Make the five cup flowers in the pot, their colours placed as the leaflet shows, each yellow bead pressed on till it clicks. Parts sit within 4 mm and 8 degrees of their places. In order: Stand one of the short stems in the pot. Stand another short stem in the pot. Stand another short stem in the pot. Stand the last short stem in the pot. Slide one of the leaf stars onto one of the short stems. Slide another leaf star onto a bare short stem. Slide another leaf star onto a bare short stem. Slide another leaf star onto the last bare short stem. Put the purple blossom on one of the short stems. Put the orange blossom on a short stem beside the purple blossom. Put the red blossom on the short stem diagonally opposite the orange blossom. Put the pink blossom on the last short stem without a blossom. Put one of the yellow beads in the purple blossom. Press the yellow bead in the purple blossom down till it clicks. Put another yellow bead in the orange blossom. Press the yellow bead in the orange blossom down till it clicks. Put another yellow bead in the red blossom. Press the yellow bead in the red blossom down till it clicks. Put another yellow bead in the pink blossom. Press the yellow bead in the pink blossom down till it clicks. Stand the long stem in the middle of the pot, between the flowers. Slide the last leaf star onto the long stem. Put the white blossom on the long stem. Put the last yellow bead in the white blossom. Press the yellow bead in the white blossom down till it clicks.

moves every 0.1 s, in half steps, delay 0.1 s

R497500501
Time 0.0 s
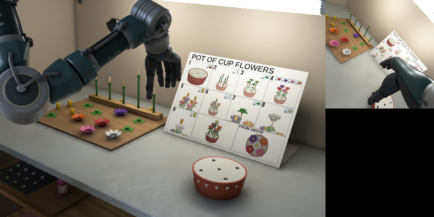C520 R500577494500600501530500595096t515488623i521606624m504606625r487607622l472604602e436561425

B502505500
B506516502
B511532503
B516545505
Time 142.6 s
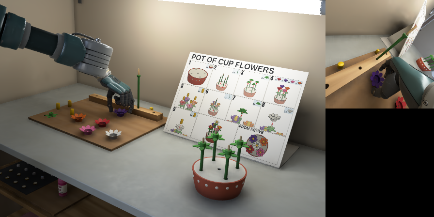C520 R464630595502600499599498486038t515511624i515583625m506544574r490540566l478539559e452563518

R496500499
Rt500503500i500497500
Rt500505500i500495500
Rt500505500i500495500
Rt500504500i500495500
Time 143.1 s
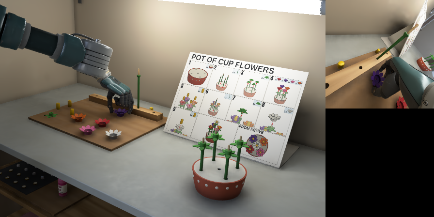C520 R464630595502600499599498486033t515514625i515580625m506544574r490540566l478539559e452563518

Rt500499500i500499500
Rt500500499i500499500m500500499r500500499
Rt500501500i500499500l501500499
Rm500500498r500500498
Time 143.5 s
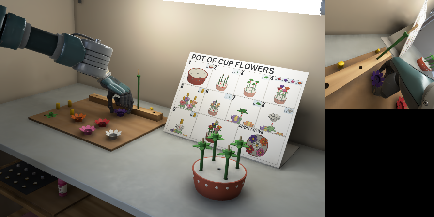C520 R464630595502600499599498486031t515515624i515578625m506544574r490540566l478539559e452563518

Ri500498500
hold
hold
R500484496t500502500
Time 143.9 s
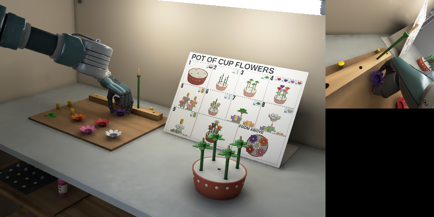C520 R464630595502600499599498486031t515515625i515577625m506544572r490540564l479539558e452563518

R504468489
R521454467
R539448442
R554450422
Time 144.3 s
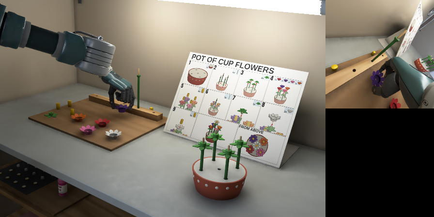C520 R468622589502600499599498486030t515515625i515577625m506544572r490540564l479539558e457559511

R559458415
R560464411500502500500e532456414
R560466411e526452413
R561468410
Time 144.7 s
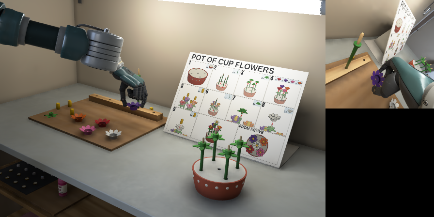C520 R480615573502600500599498485030t515516625i515577625m506544572r490540564l479539558e462553497

R559468409
R561468410498502499500i500498500
R561468410
R561470410500502500500
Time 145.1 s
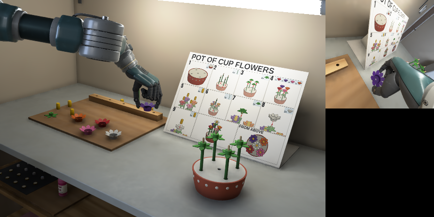C520 R494608552502600499599498484030t515516625i515577625m506544572r490540564l479539558e465540474

R561468410500502500500
R561468410500502500500
R561468410500502500500
R561468410500502500500
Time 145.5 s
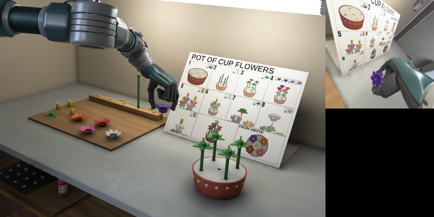C520 R508602533502600499599498483030t515516625i515576626m506544572r490540564l479539558e462529459

R561468410500502500500e478462443
R561468410
R559468409500502500500
R560470407
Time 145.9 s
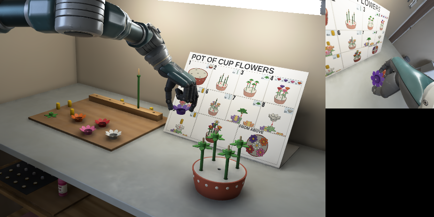C520 R521596514501600499598499482030t515516625i515576626m506544572r490540564l479539558e458521448

R561470410500502500500
R561474410
R560478413501502498500t500502500
R551488425
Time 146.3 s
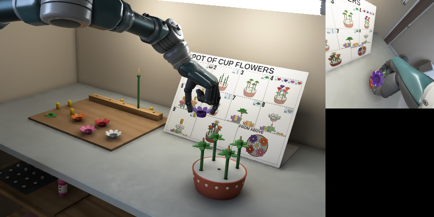C520 R535591496501600499598499481030t515516625i515576626m506544572r490540564l479539558e454516442

R539500440
R523510462
R511514483
R501510496
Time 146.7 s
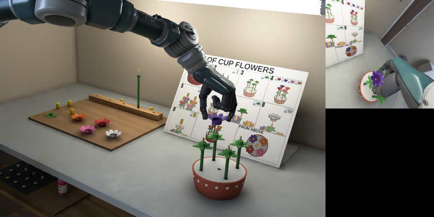C520 R541592487502600500598498481029t515516625i515576626m506544572r490540564l479539558e453516441

R498504499i500498500
hold
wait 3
R497500503
hold
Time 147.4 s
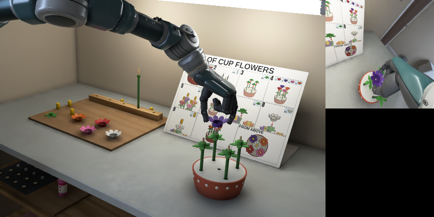C520 R541593486502600499598498481029t515516625i515576626m506544572r490540564l479539558e453516442

hold
hold
R494504498
R492510497
R492516497
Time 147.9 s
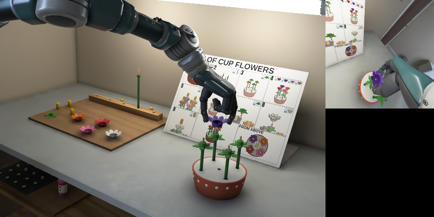C520 R541594486502600499598498481029t515516625i515576626m506544572r490540564l479539558e453516442

R496518500
R497518501
R498514499i500499500
R498508499t500501500
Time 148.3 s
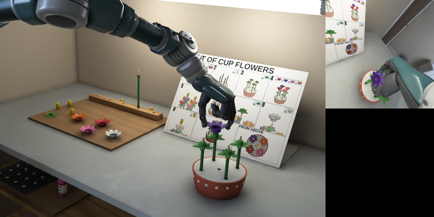C520 R540598486502600499598498481029t515516625i515576626m506544572r490540564l479539558e454517442

Rt500499500i500501500
Rt500498500
Rt500497500i500502500
Rt500497500i500503500
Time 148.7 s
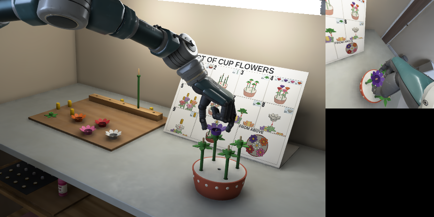C520 R540599486502600499598498481031t515515625i515577626m506544572r490540564l479539558e454517443

Rt500497500i500505500m500500501r500500501
Ri500503500l500500501
Rt500499500
Rm500500501r500500501
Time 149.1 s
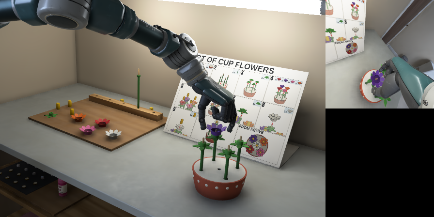C520 R540599486502600499598498481036t515512625i515581626m506544574r490540566l479539559e454517443

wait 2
R496484500
R492472504t500498500i500502500
R479464516500496500500e493498489
R461470530499490502500t500499500e490496486
